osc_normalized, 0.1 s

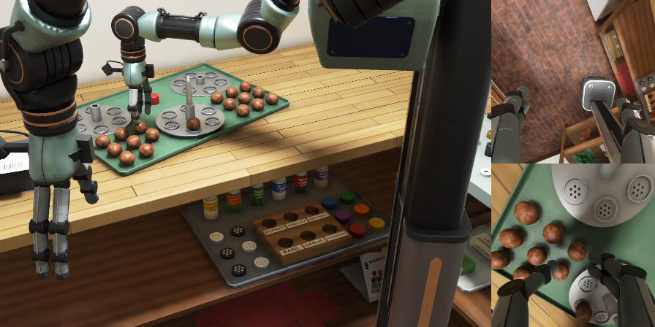R 542 -390 926, 0 1 -100, -1 -100 -1, 44, tips 0 -31 146, 12 30 147, -12 30 147. L 420 366 1152, 0 0 -100, 0 -100 0, 126, tips 0 75 145, 12 -74 147, -12 -74 147. Base. Camera 143 951 1620, 8 -85 -52, -100 -9 -1

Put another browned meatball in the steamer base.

[0.004, -0.006, -0.006, 0.000, 0.000, 0.000, 0.31, 0.000, 0.000, 0.000, 0.000, 0.000, 0.000, 0.000, 0.000, 0.000, 0.000, 0.000, 0.000, 0.000, 0.000, 0.000, -1.00, 0.000, 0.000, 0.000, 0.000, 0.000, 0.000, 0.000, 0.000, 0.000, 0.000, 0.000, 0.000]
